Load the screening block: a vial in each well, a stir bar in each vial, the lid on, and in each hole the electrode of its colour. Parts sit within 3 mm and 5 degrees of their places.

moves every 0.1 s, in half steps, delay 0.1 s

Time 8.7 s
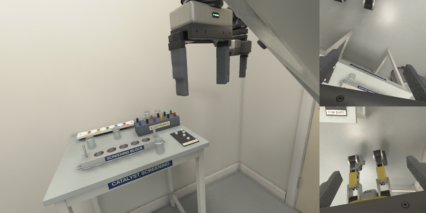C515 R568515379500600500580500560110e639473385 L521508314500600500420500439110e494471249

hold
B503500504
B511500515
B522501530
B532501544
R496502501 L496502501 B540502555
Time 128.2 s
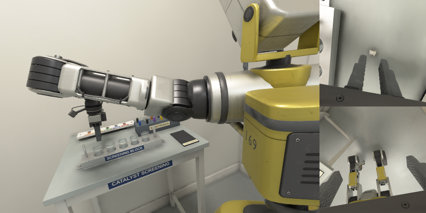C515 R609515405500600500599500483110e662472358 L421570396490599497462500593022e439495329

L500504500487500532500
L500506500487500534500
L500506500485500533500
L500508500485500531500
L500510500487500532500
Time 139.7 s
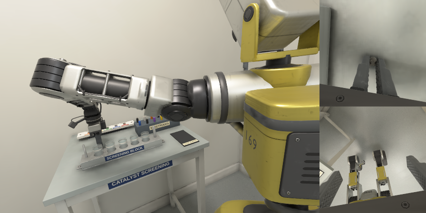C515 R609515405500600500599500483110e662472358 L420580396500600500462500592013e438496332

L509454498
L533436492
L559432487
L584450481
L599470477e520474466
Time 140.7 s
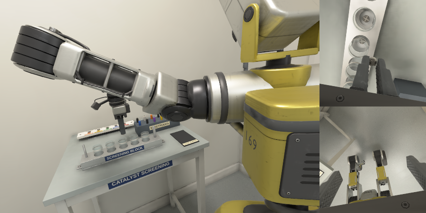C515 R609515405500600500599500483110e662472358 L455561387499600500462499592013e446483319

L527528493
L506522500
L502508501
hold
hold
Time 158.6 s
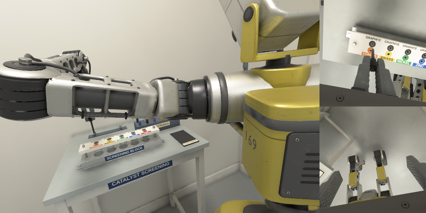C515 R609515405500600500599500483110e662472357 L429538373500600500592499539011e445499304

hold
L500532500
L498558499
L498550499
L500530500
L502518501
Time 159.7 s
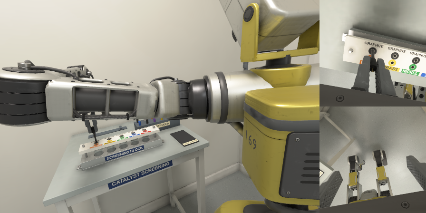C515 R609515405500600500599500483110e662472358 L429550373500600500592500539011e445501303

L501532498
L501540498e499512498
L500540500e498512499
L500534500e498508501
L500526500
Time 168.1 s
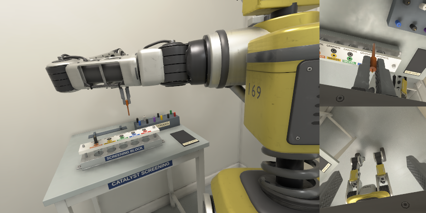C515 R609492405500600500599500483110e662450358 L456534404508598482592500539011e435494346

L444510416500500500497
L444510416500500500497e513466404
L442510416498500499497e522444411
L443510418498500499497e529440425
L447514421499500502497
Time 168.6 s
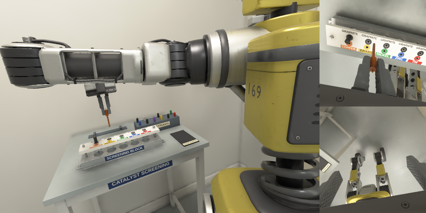C515 R609492405500600500599500483110e662450358 L440537381509598481592499539011e438486319

L460520441499500502497
L479526470500500500497
L492520490500500500497
L498508499500500500497
L500500500500500500497
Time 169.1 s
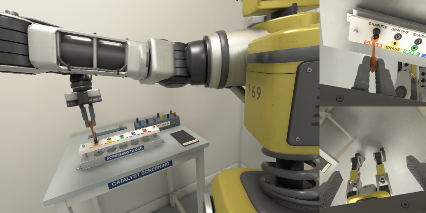C515 R609492405500600500599500483110e662450357 L431542368508598481592500538011e442481308

L500500500500500500497
L500500500500500500497
L499508502500500500497
L499518502500500500497
L499522502500500500497
L500522500500500500497
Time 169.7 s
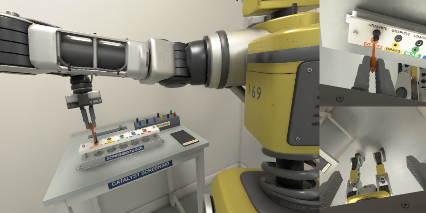C515 R609492405500600500599500483110e662450357 L431544368508598481592500538011e442481309

L500520500500500500497
L500516500500500500497
L500510500
L500502500499500502497
L500500500499500502497
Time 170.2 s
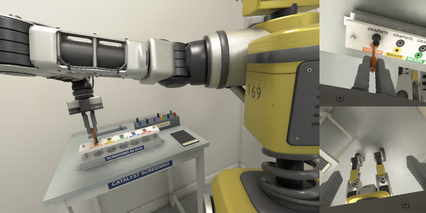C515 R609492405500600500599500483110e662450357 L431549368508598481592500538011e442482309

L500500500500500500497
L500500500500500500497
L500510500500500500497
L500526500500500500497
L500538500500500500497e495512505
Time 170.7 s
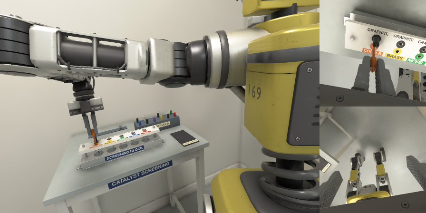C515 R609492405500600500599500483110e662450357 L431551368508598481592500538011e442482310

L500542500500500500497
L500536500
L500528500
L500516500
L500506500500500500497
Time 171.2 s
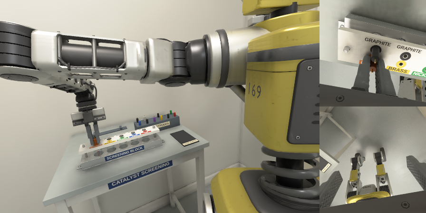C515 R609492405500600500599500483110e662450358 L431561368508598480592500538011e440484312

L500502500
hold
L500502500500500500513
hold
hold
hold
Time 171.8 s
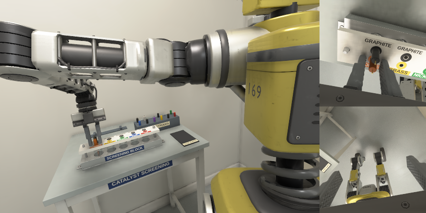C515 R609492405500600500599500483110e662450358 L431561368508598480592500539024e440484312

L500498500
L500478500
L501450502
L512444526502500501500
L527456559506500502500e488510530
L540480583508500502500e480520551
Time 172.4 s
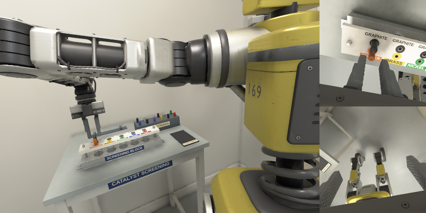C515 R609492404500600500599500483110e662450358 L432552370508598481592500538024e441482312

L543498594508500502500e477524568
L544506599507500504500
L546510599509500505500
L548510600510500503500
L546508599510500503500
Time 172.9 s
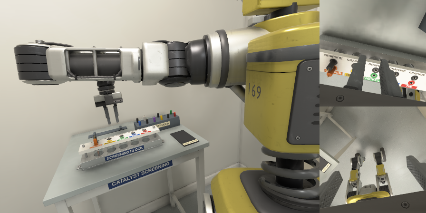C515 R609492405500600500599500483110e662450357 L444551396504599489592500538024e435488331

L544508599509500505500
L544510597509500505500
L544514597510500503500
L543520593508500502500
L532538567505500503500
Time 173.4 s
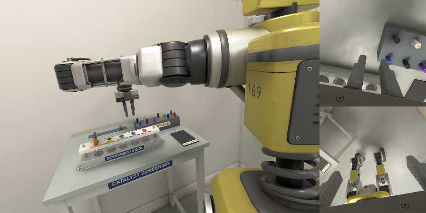C515 R609492405500600500599500483110e662450357 L457554423502600497592500538024e437497356

L514558531503500503500
L502556507504500501500
L498540499
L498522499
L500508500
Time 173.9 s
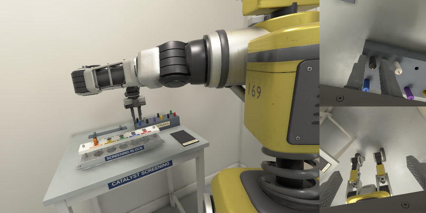C515 R609492405500600500599500483110e662450357 L461566432500600500592500539024e440501364

hold
hold
L500500500500500500484
hold
hold
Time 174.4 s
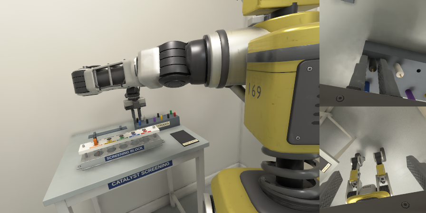C515 R609492405500600500599500483110e662450357 L461567433500600500592500538011e440502364

hold
L500498500
L500484500500500500497
L500462500500500500497
L499434498
L497412495
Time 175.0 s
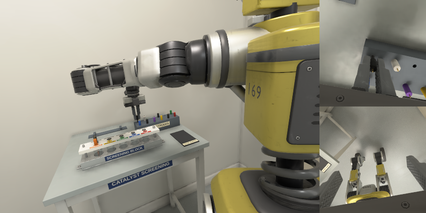C515 R609492405500600500599500483110e662450358 L461561432500600500592500538011e440501364

L488420468
L475444431500500500497
L466462410
L464472403e483472402
L466476404e492476398
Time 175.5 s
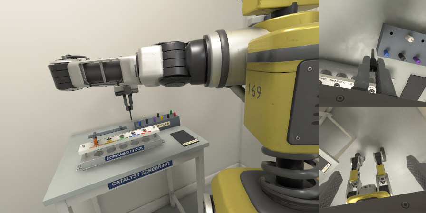C515 R609492405500600500599500483110e662450358 L455544417500600501592500538011e436494350

L466476404e500480399
L464476403
L464474403
L463474405
L467478408e530492411
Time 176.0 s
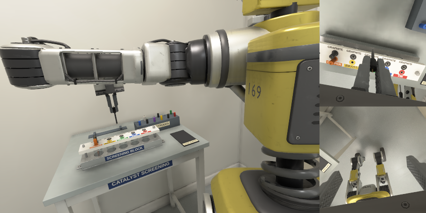C515 R609492405500600500599500483110e662450358 L445537390500600501592500538011e437488321

L475494431e526498435
L487516463e516500465
L493520488e505502489
L497510497
hold
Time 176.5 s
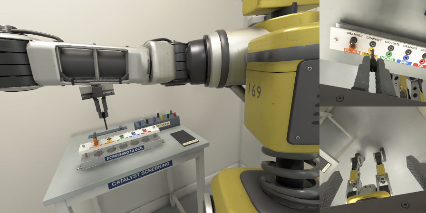C515 R609492405500600500599500483110e662450357 L440538378500600500592500538011e442487305

hold
L502530501
L502558501
L500552500
L498530499
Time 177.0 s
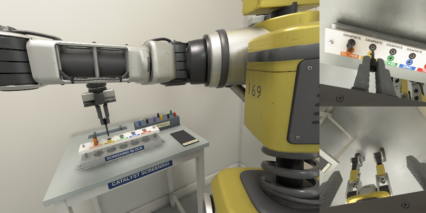C515 R609492405500600500599500483110e662450358 L441546377500600500592500538011e442487305

L500518500
L500514500
L500508500
hold
hold
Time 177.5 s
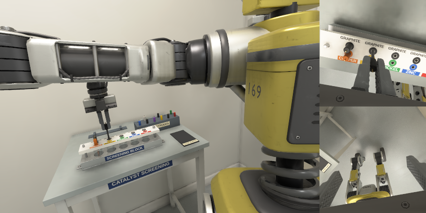C515 R609492405500600500599500483110e662450358 L441550377500600500592500538011e442487305

L500516500
L500532500e498510501
L500540500
L500540500
L500534500
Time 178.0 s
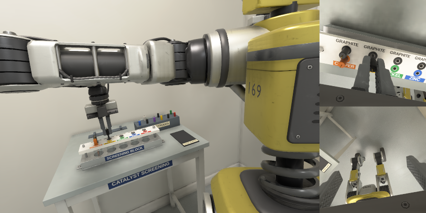C515 R609492405500600500599500483110e662449358 L441557377500600500592500538011e442489306

L500524500
L500512500
L500504500
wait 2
L500502500498500499513
hold
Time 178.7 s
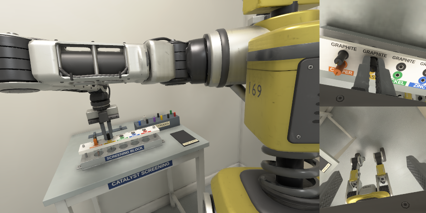C515 R609492405500600500599500483110e663450358 L441561377500600500592500538011e441489307

hold
hold
hold
hold
L500484500
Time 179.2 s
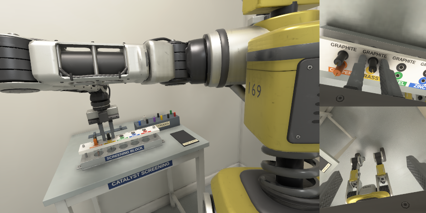C515 R609492405500600500599500483110e663450358 L441561377500600499592500538024e441489308

L500458500
L513446512
L538452537e487504532
L557470559e476516558
L566490570
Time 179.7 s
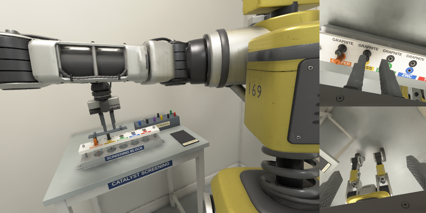C515 R609492404500600500599500483110e662450357 L444551381500600500592500539024e440488310

L571504575
L573508574
L571506573
L571506573
L571508575
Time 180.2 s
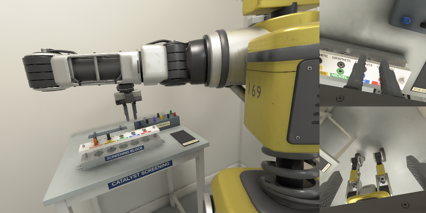C515 R609492405500600500599500483110e662450358 L464551401500600499592500538024e435492336

L571508575
L573506574
L573504574
L569512573
L568522570e543516586
